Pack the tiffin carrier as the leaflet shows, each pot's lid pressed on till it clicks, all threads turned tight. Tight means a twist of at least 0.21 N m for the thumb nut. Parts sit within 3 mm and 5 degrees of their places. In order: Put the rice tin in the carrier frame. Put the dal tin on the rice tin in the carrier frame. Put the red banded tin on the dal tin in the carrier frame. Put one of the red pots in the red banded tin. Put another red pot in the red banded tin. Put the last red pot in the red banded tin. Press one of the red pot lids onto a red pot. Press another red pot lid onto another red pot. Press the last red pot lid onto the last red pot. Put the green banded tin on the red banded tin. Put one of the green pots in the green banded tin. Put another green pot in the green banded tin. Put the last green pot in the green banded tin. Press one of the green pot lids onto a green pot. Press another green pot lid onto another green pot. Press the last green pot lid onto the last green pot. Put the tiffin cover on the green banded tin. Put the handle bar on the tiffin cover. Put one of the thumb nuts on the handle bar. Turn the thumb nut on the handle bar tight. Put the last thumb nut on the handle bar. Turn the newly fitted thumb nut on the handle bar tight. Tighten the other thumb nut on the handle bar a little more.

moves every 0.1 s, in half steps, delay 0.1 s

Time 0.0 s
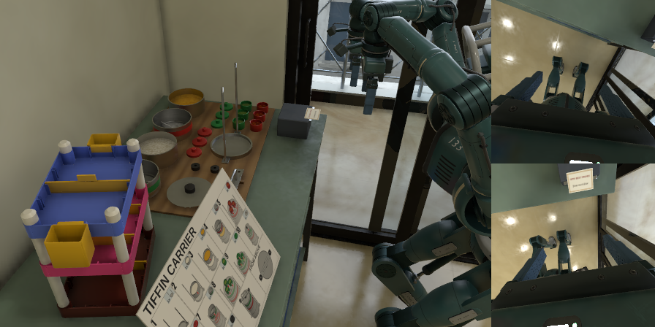C536 R582663588500600499517501599110e651622614 L572641508500600500518500598110e599604440

hold
R500498500 L500498500
R500490500e500490500 L500490500e500490500
R500480500e500478500 L500480500e500478500
R500468500e500468500 L500470500e500468500
R500462500e500462500 L500462500e500462500
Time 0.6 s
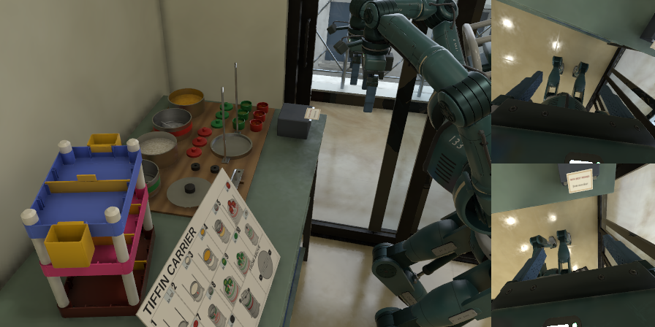C536 R582661588500600499517501599110e651620614 L572639508500600500518500598110e599602440

R500452500e499456498 L500452500e501458502
R500448500e499454498 L500448500e501456502
R500450500e499454498 L500450500e501456502
R500456500e500456500 L500454500e500456500
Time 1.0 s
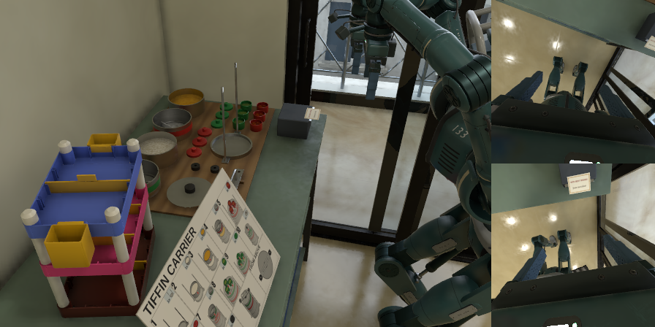C536 R582651588500600499517501598110e651611614 L572629508500600500518500598110e600594441

R500454500e500456500 L500454500e500456500
R500458500e500456500 L500458500e500456500
R500458500e500456500 L500458500e500458500
R500456500e500458500 L500458500e500458500
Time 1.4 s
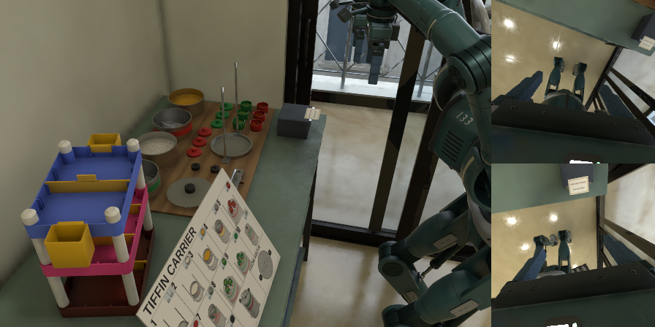C536 R582642588500600499517501599110e651602614 L572620508500600500518500598110e600584441

R500456500e500458500 L500458500e500458500
R500462500e500458500 L500460500e500458500
R500460500e500458500 L500458500e500458500
R500458500e500458500 L500458500e500458500
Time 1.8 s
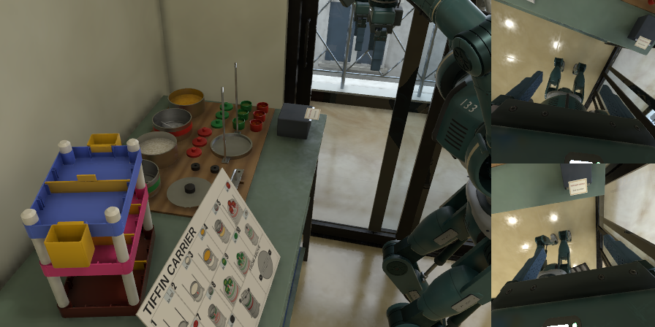C536 R582633588500600499517501599110e651593614 L572611508500600500518500598110e600575441

R500456500e500458500 L500458500e500458500
R500458500e500458500 L500458500e500458500
R500460500e500458500 L500460500e500458500
R500458500e500458500 L500458500e500458500
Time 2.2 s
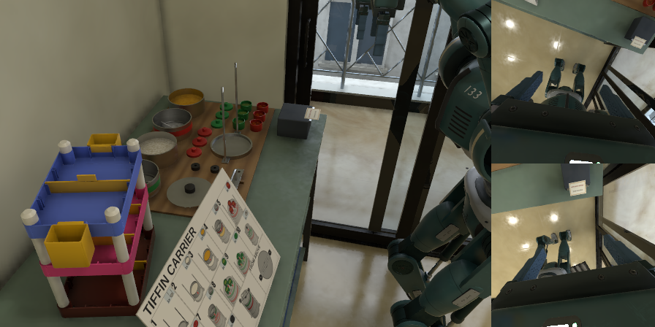C536 R582624588500600499517501599110e651584614 L572602508500600500518500598110e600567441

R500458500e500458500 L500458500e500458500
R500458500e500458500 L500458500e500458500
R500460500e500460500 L500460500e500458500
R500460500e501460502 L500460500e500458500
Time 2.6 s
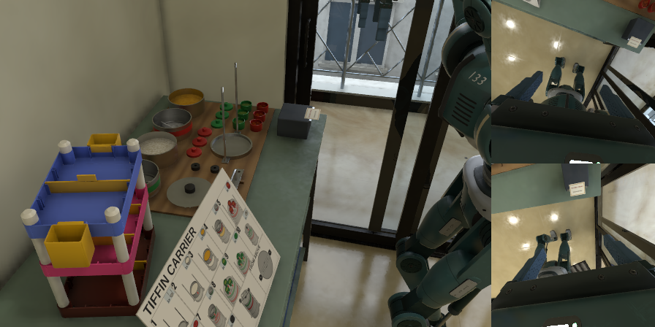C536 R582615588500600499517501599110e651575614 L572593508500600500518500598110e600558441

R500460500e501458502 L500460500e500458500
R500462500e501458502 L500462500e499458498
R500470500e501462504 L500470500e497458497
R500480500e501474504 L500480500e497470497
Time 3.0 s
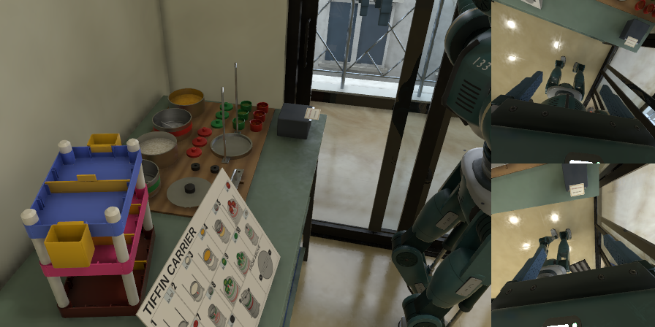C536 R582607588500600499517501599110e651566614 L572585508500600500518500598110e600549441

hold
hold
hold
hold
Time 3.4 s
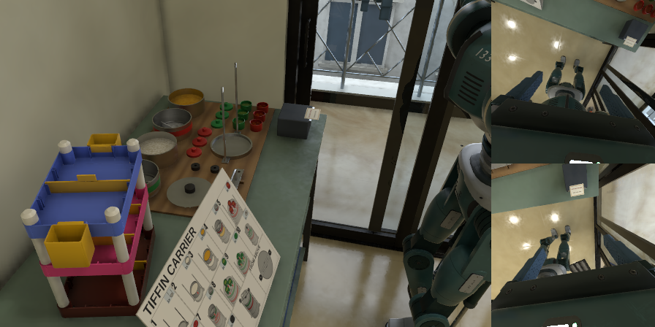C536 R582605588500600499517501599110e651563615 L572583508500600500518500598110e599545440

L500498500
L500498500
B501499504
B503497512
B507494524
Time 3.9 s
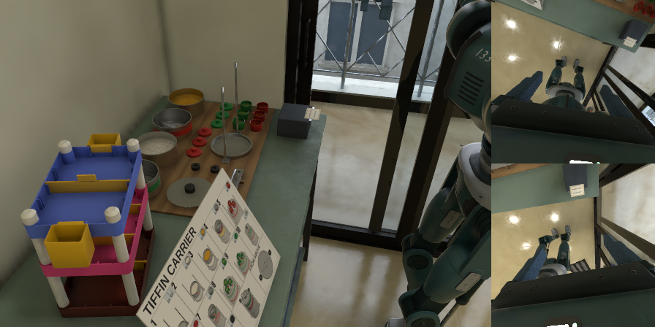C536 R581604587500600499516501599110e650563615 L572582508499600500517500599110e599545440

B510491535
B513489545
B515487553
B518485561
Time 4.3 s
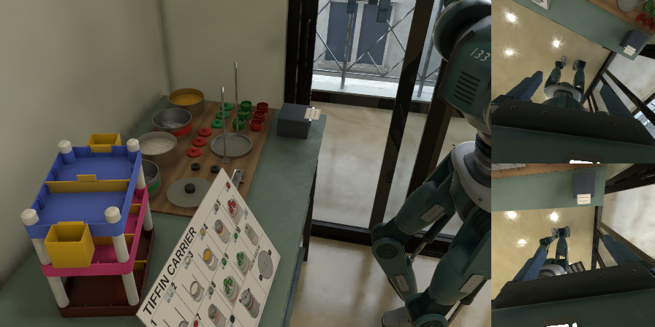C536 R568604583500600499506501600110e636563617 L568582503500600500506500600110e602545439

B520483568
B522482574
B523482579
B524481582
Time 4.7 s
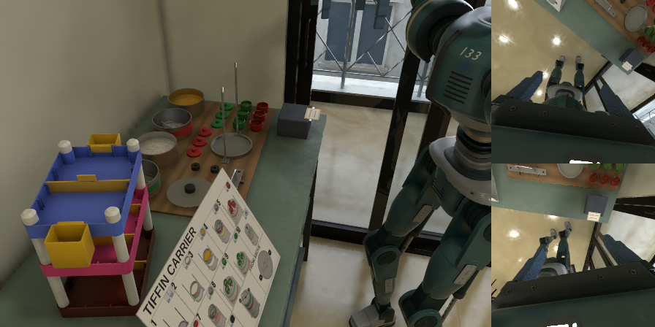C536 R545604571500600499485501599110e606563618 L561582493500600500486500599110e607545437

B524481582
B524481582
B524481581
B523482577
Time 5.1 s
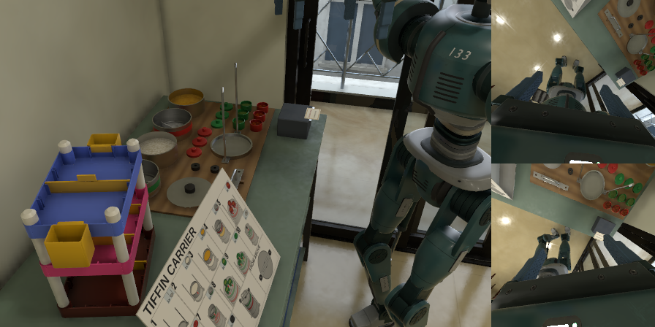C536 R522604551500600499462501593110e570563611 L556582478500600500463500593110e614545435

B521483572
B519484566
B517485560
B515487551
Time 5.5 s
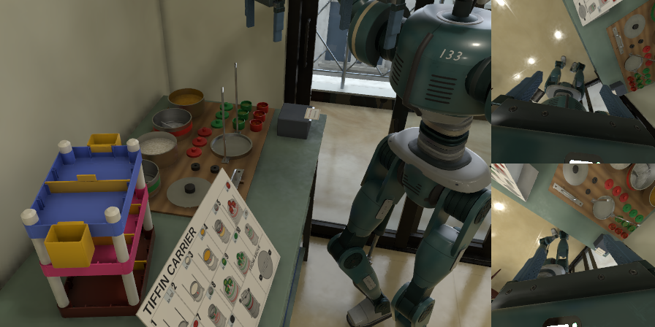C536 R506604529500600500444501583110e540563598 L554582466500600500444500583110e620545435

B512490541
B509493531
B505495521
B502498510
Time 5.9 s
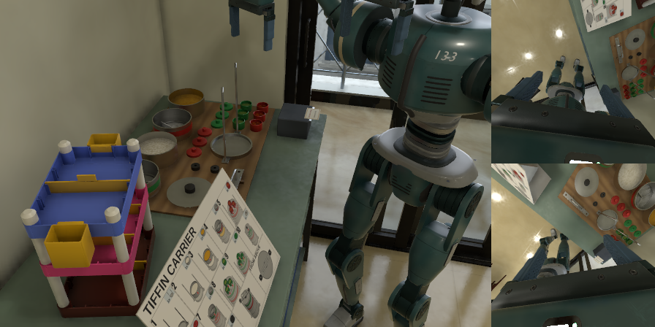C536 R499604516501600500435501576110e523563587 L554582458500600500435500576110e624545436

hold
hold
hold
hold
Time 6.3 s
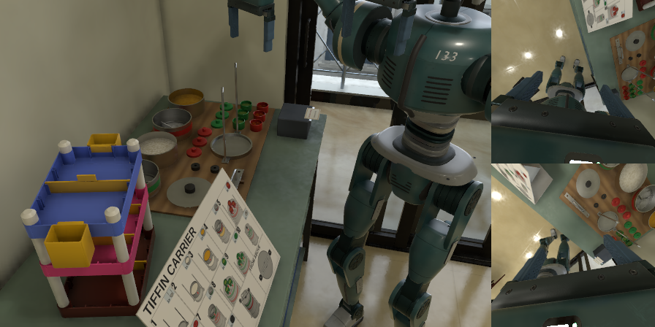C536 R499604515500600499434501575110e521563586 L555582458500600500435500576110e624545436

R500500500
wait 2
E495501
E477506
E448514
E414524
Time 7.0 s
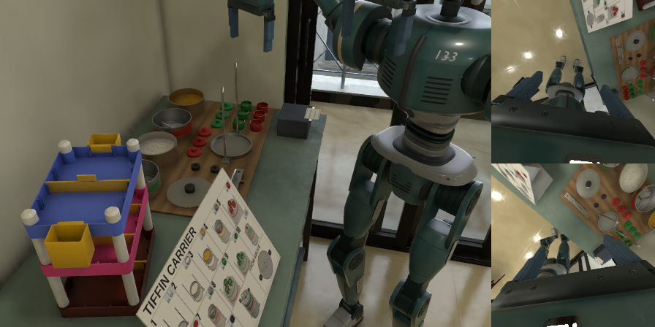C536 R499604515500600499434501575110e521563586 L554582458500600500435500576110e624545436

E383533
E362538
E353541
E356539
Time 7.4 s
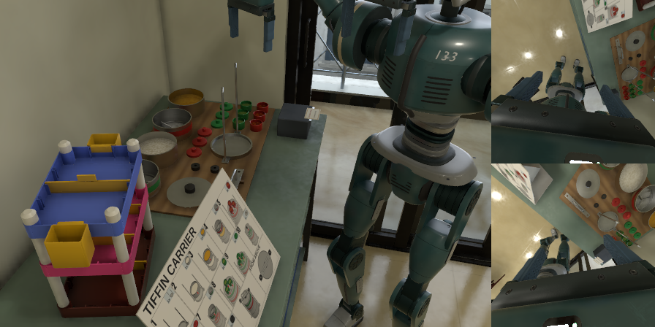C536 R499604515500600499434501575110e521563586 L554582458500600500435500576110e624545436

E373535
E401527
E437518
hold
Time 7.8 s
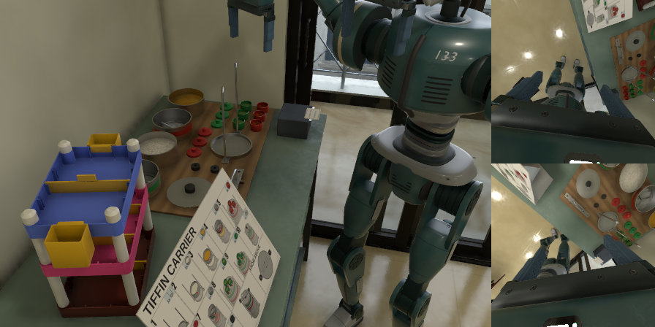C536 R499604515500600499434501575110e521563586 L554582458500600500435500576110e624545436

hold
hold
hold
hold
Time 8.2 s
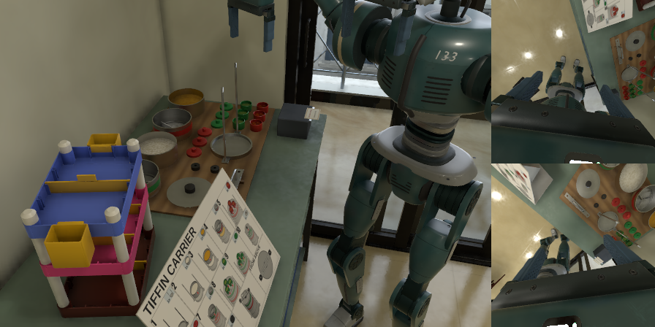C536 R499604515500600499434501575110e521563586 L554582458500600500435500576110e624545436

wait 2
R498500501500502500500
R493498508498508501500
R483496520497516504500
R474494532498526505500
R466494543497534506500
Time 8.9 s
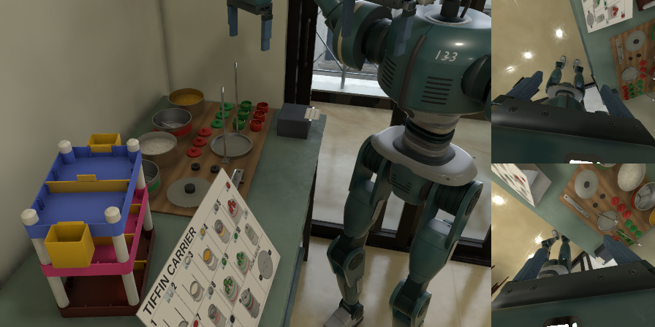C536 R497604517499600498439501579110e522564587 L554582458500600500435500576110e624545436

R458494554495544507500e515514537
R453496565493552508500e519518544
R449498574492560506500e518524547
R448502582489566506500e517534550
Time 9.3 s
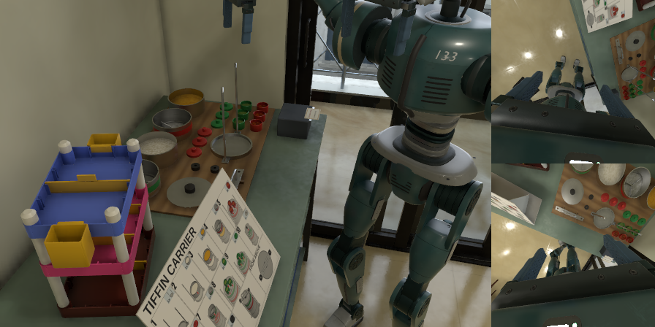C536 R489603528494600496465502594110e524567595 L554582458500600500435500576110e624545436

R447510589489570506500e515542551
R451520591488574504500e513550550
R453530590488576499500
R454540585487578498500
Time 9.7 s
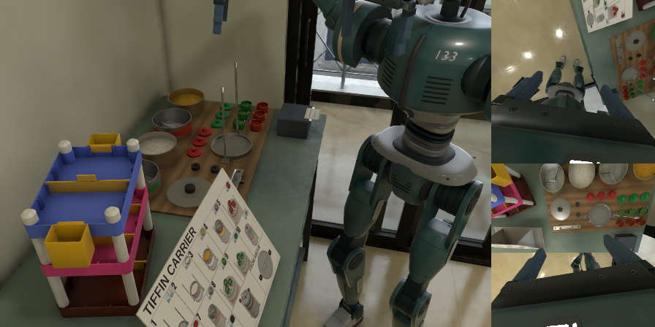C536 R478605545488599492515510598110e527576606 L554582458500600500435500576110e624545436

R458550579489576497500
R461558568490574494500e496566527
R465562554492572493500e489568517
R466566538494570492500e481566508
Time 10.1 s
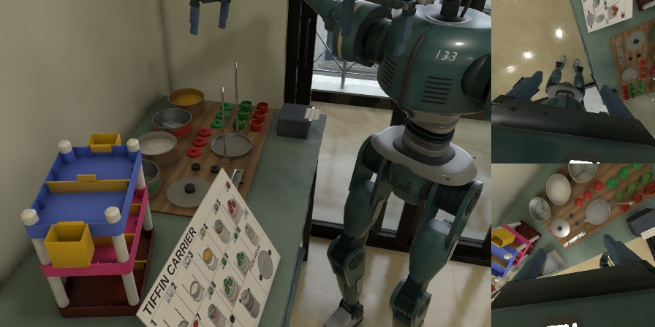C536 R469614561486599490564516575110e528589613 L554582458500600500435500576110e624545436

R467564524494566492500e477560499
R470562511496560493500e474560493
R471558501499554494500e474552489
R473550492500550496500e468542483
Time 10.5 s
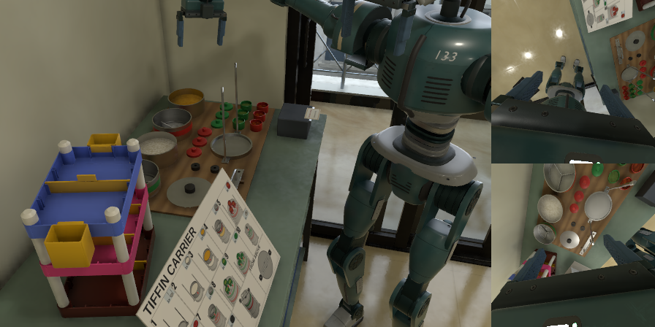C536 R462628567488599491592514536110e523603614 L554582458500600500435500576110e624545436

R474542484503546496500e470536477
R475532479504540500500
R477526478505536502500
R479518477504530503500e476518476
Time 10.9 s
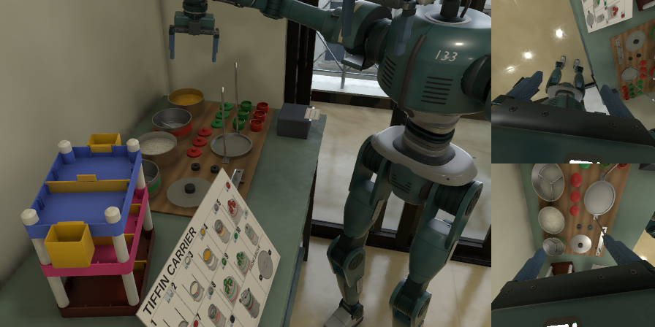C536 R456637564489599496599511503110e517610609 L554582458500600500435500576110e624545436

R482512478504526503500e480508479 Le501496497
R486508482505520504500
R488504486503516505500
R493504490502510504500
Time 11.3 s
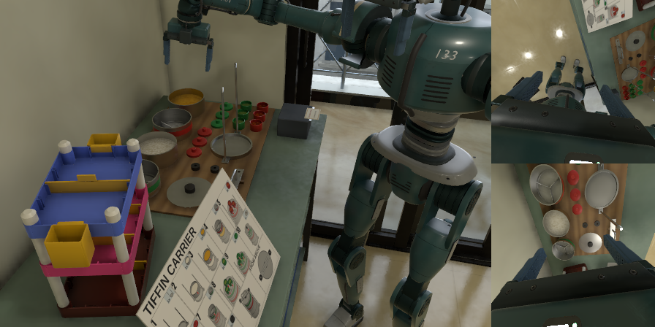C536 R452639559486599501598514484110e513613604 L554582458500600499435500576110e624545436

R495502496501506502500
R499500498
hold
hold
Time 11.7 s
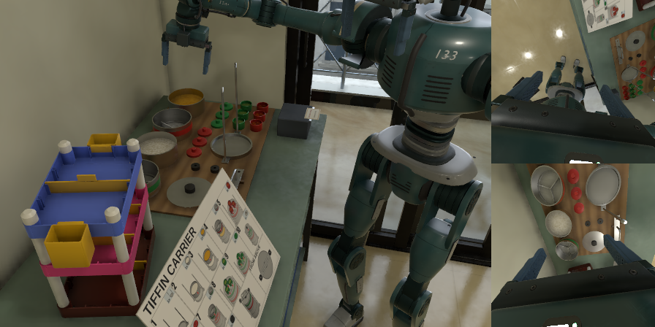C536 R451640558485599503597515479110e512614603 L554582458500600500435500576110e624545436

R500502500500500500460
R500518500499500498460
R500540500501500497460
R494574501500500496460
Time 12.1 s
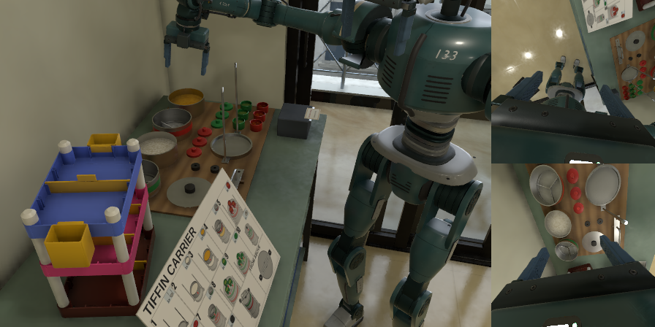C536 R451642558486599503597514479093e512614603 L554582458500600500435500576110e624545436

R487604500499498494460
R478620500498498492460
R470624500497500490460
R465624498497500490462
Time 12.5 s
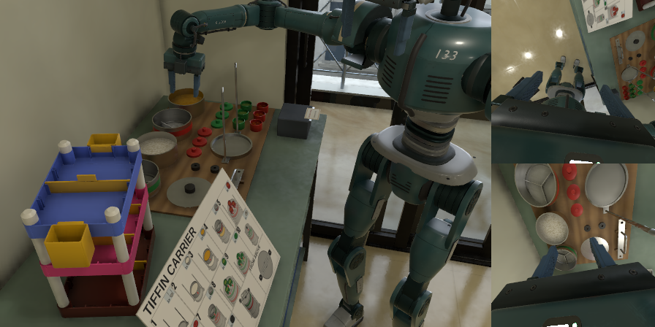C536 R448664558491600502597509480057e512616604 L554582458500600500435500576110e624545436

R463622499498498492500
R463618499499498494500
R464612501499500494500
R472590499500500496500
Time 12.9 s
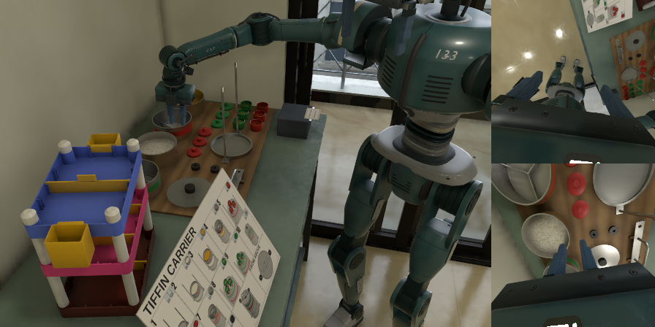C536 R440690557498600501598502480023e507625595 L554582458500600500435500576110e624545436

R479562500501500497500
R489530501
hold
R500500500
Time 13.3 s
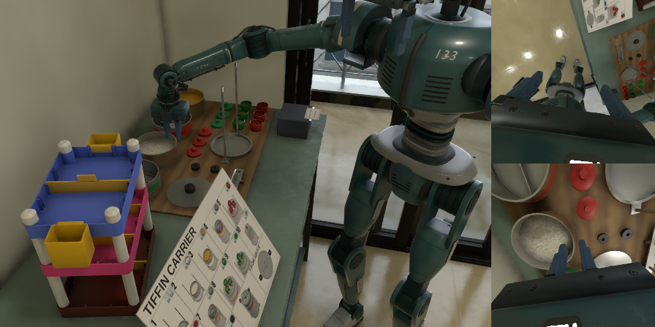C536 R437701557500600501598500479023e504632587 L554582458500600500435500576110e624545436

hold
R500504500
R500524500
R502546499497500499500
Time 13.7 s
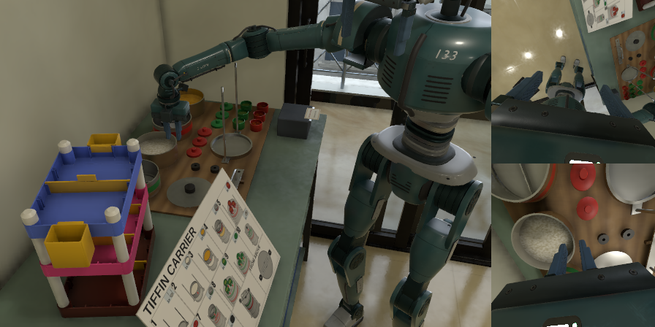C536 R437701557500600501598500479023e504632587 L554582458500600500435500576110e624545436

R502552499
R500540500
R500522500
hold
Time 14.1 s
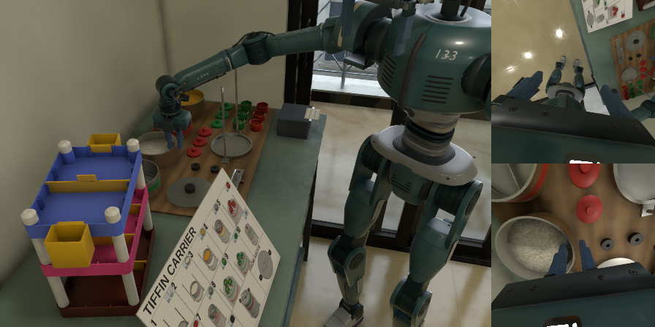C536 R437711557501600499598499479023e504636585 L554582458500600500435500576110e624545436

hold
R500500500
R500500500501500502476
hold
hold
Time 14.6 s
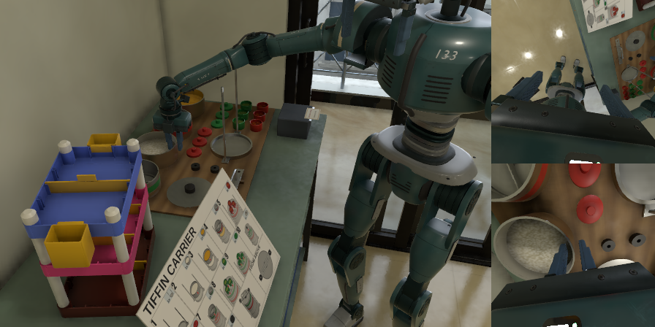C536 R437711557500600500598500479018e504637585 L554582458500600500435500576110e624545436

hold
hold
hold
R500496500500500500500
R500476500
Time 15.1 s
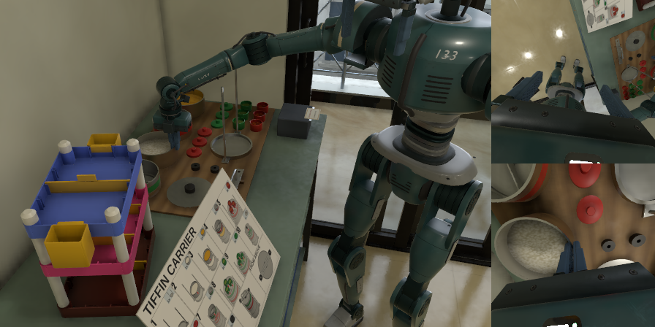C536 R437711557500600500598500479004e504637585 L554582458500600500435500576110e624545436

R504448498
R520418496
R541404497
R563412512
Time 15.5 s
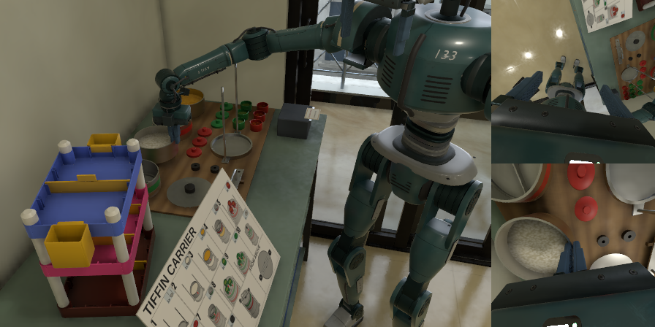C536 R439702557501600500598499479004e505632589 L554582458500600500435500576110e624545436

R577426530
R586444548
R586454556
R589460562
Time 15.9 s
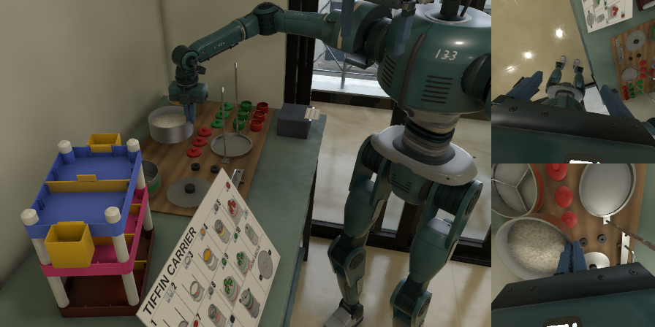C536 R453687562500600500598500480004e514617606 L554582458500600500435500576110e624545436

R586462561e571402549
R572470550
R552478538
R527488522
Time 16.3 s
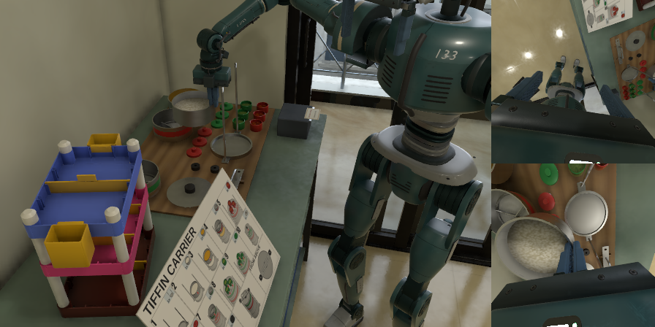C536 R471680574500600500598500480004e527598616 L554582458500600500435500576110e624545436

hold
hold
hold
R520496496
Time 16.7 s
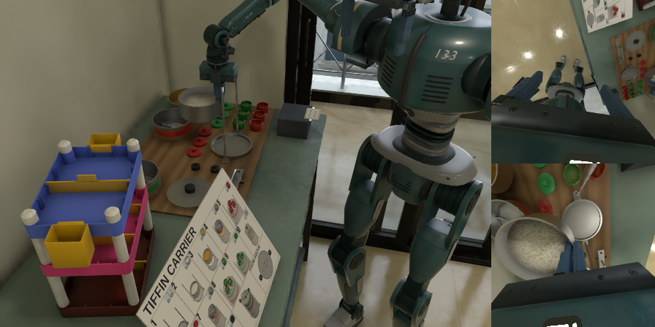C536 R474679577501600500598499480004e531595617 L554582458500600500435500576110e624545436

R546496489
R573496484502500504500
R587498481
R586504480
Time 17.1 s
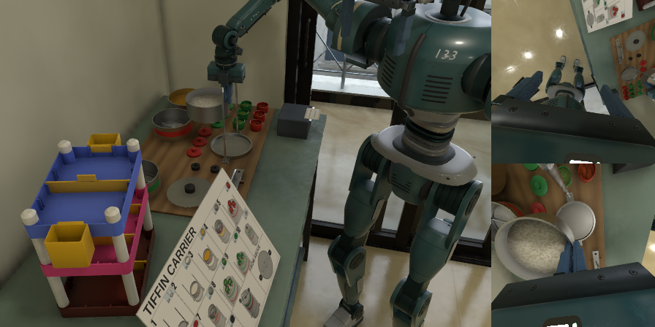C536 R483679575500600501598500480004e535590618 L554582458500600500435500576110e624545436

R572512482
R546536489
R522560495501500502500
R508584498
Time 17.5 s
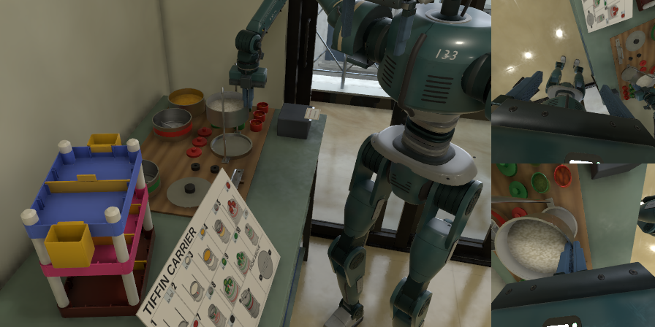C536 R498682572500600501598501480004e539585619 L554582458500600500435500576110e624545436

R503592501
R501584502
R501568502
R500546500
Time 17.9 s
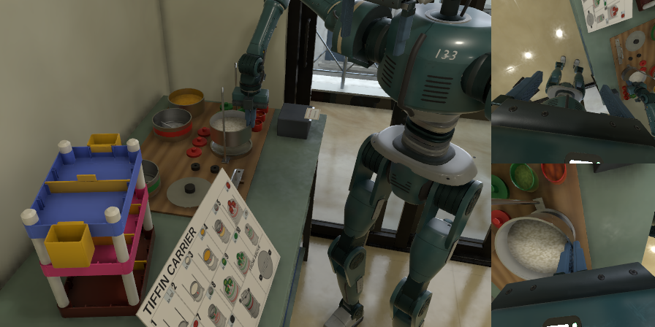C536 R499701572500600501598500479004e530594616 L554582458500600500435500576110e624545436

R500528500
R500516500
R500510500
R500506500
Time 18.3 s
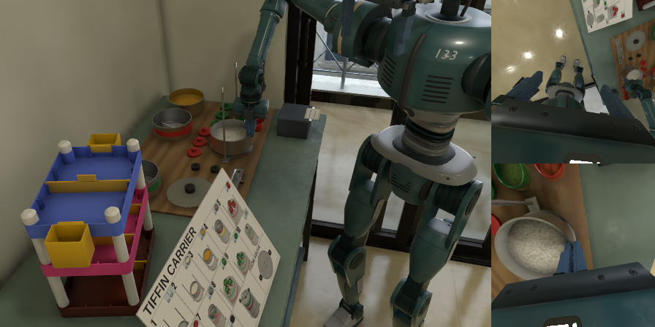C536 R499709572500600501598500479004e526599615 L554582458500600500435500576110e624545436

hold
hold
R500498500
hold
hold
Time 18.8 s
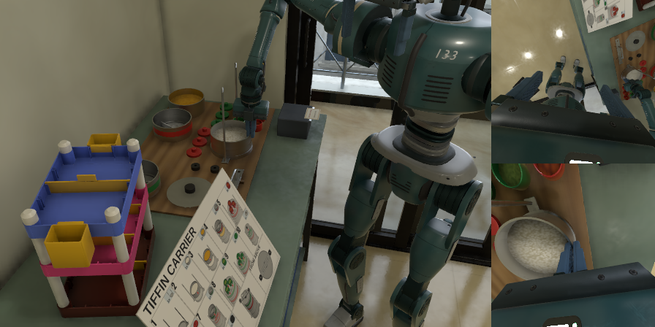C536 R499709572500600501598500479004e526599615 L554582458500600500435500576110e624545436

hold
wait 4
R500498500501500502520
R500500500500500500500
hold
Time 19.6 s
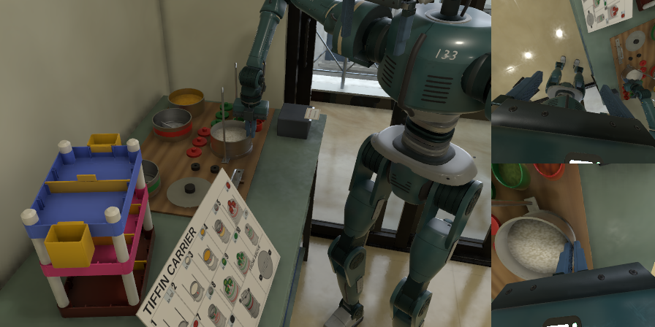C536 R499709572499600501598501479010e526599615 L554582458500600500435500576110e624545436

hold
hold
R502486499
R502464499
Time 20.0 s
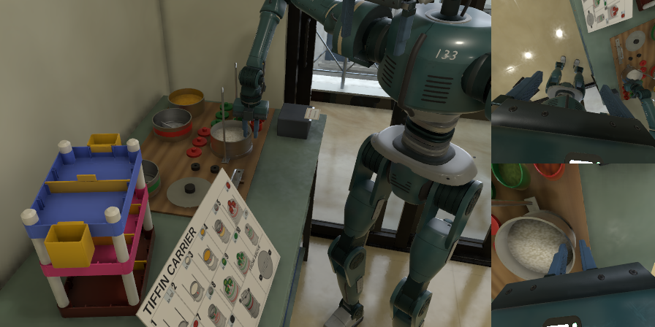C536 R499709572500600501598501479024e526599615 L554582458500600500435500576110e624545436

R499434503
R500410504
R504396512
R507394521
